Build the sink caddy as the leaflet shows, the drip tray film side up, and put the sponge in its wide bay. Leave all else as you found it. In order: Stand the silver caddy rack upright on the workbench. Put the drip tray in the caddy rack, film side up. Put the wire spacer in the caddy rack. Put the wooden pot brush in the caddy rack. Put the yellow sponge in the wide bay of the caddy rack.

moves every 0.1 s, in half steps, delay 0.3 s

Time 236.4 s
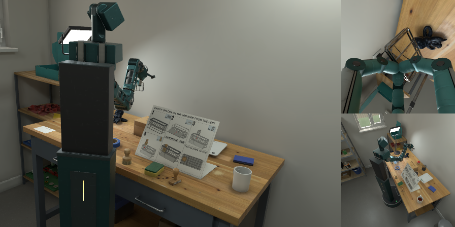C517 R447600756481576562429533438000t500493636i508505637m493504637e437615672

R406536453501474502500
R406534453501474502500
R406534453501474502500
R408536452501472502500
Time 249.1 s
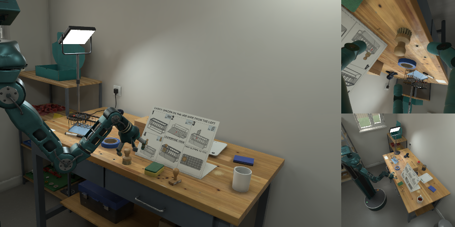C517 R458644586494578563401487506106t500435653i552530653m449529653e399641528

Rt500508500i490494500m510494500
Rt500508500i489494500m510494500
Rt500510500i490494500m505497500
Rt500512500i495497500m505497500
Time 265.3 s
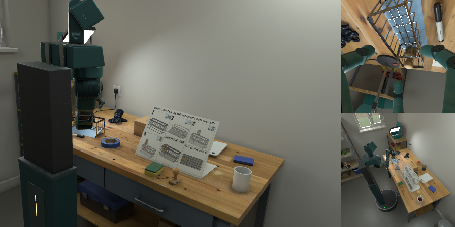C517 R384631694479585548405494469086t500448652i544525653m456525652e395628615

R581518421493520477500
R581518421492520475500
R582518420492518473500
R582516420490520474500
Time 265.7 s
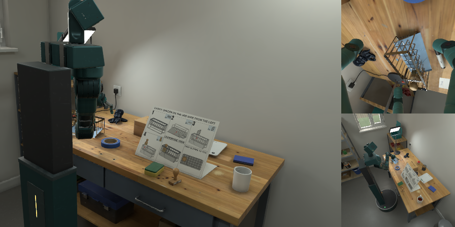C517 R403635676503588548402513483126t500429653i562536653m438536652e398637605

R582516420488520475500
R581514423489522477500
R581512423486522475500
R581510423486522475500
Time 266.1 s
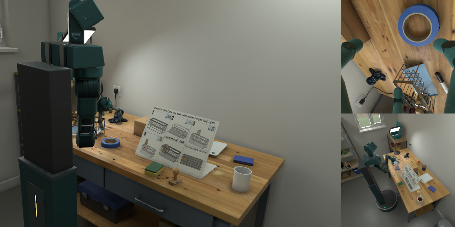C517 R420638660524588542404529494127t500428653i562536653m438536652e403644594

R581510421485524474500
R579508422484524476500
R579506422484526476500
R579506422484526476500
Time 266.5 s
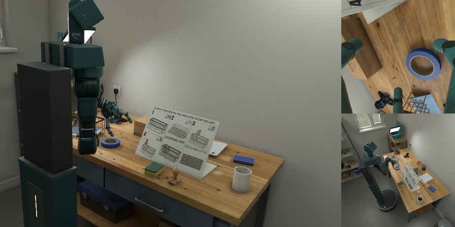C517 R437641643544585529410544505127t500428653i562536653m438536652e408648584

R576508421482528475500
R575508419482528477500
R573508418482528477500
R570510416483530479500
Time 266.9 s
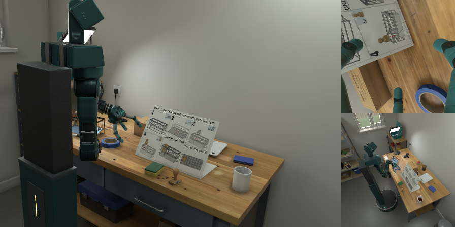C517 R454642626561579511421559514127t500428653i562536653m438536652e412651574

R567514413482532481500
R564516412483532483500
R561518409484532482500
R557520415487530484500
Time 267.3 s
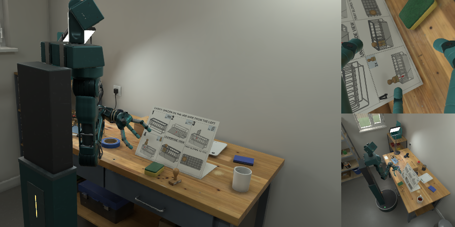C517 R469643609572568488435573521127t500428653i562536653m438536652e415653564

R536514443492518490500
hold
R500500500499500498500
hold
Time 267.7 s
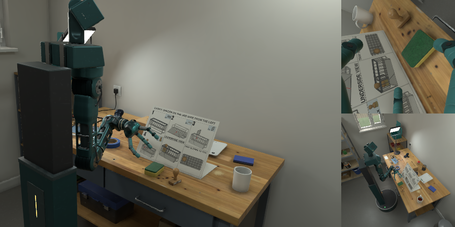C517 R482647590574557465448582525127t500428653i562536653m438536652e414653555

hold
hold
hold
R518520491
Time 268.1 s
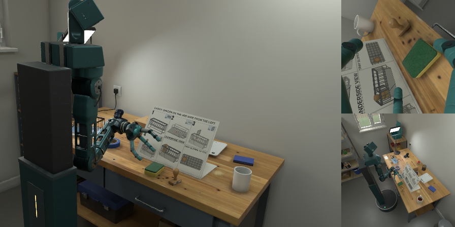C517 R484647587574555462451583525127t500428653i562536653m438536652e414653554

R533540485501500502500
R536550482
R531548486
R522544489
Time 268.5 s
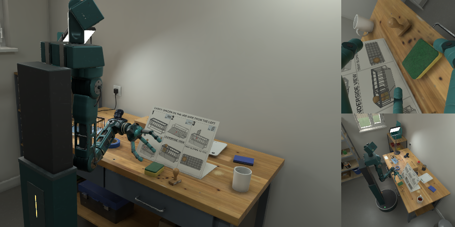C517 R486650586574555462451583525127t500428653i562536653m438536652e414653554

R514542492
R509540494
R507538495
R504524499
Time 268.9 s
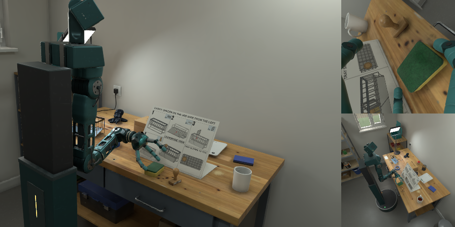C517 R492659583574556462450583525127t500428653i562536653m438536652e412653551

hold
hold
hold
hold
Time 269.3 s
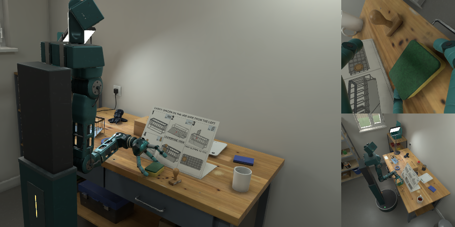C517 R493666582574556462450583525127t500428653i562536653m438536652e411653550

Rt500504500i499499500m503498500
Rt500510500i494496500m508496500
Rt500512500i491495500m511494500
Rt500509500i491495500m511494500
Rt500505500i491495500m505497500
Rt500503500i496498500m505497500
